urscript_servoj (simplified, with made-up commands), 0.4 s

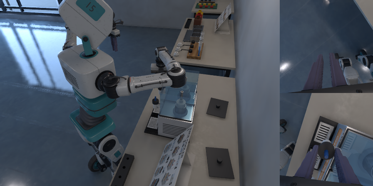R joints 98 42 -98 105 95 -87 19, 447 -179 979, 0 0 -100, 68 -73 0, 41. L joints 114 60 -94 106 106 -102 -133, 420 300 1099, 0 0 -100, 0 -100 0, 16. Torso joints 397. Base. Camera -328 -938 1809, 47 61 -63, 76 -65 -6
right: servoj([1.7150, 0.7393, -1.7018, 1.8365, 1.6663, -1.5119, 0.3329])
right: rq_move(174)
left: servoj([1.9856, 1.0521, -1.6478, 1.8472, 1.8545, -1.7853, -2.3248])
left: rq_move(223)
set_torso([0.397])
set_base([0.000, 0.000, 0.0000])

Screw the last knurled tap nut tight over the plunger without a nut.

right: servoj([1.7282, 0.7380, -1.7214, 1.8353, 1.6753, -1.4986, 1.2156])
right: rq_move(183)
left: servoj([1.9849, 1.0518, -1.6481, 1.8475, 1.8540, -1.7840, -2.3247])
set_base([0.000, 0.000, -0.0002])
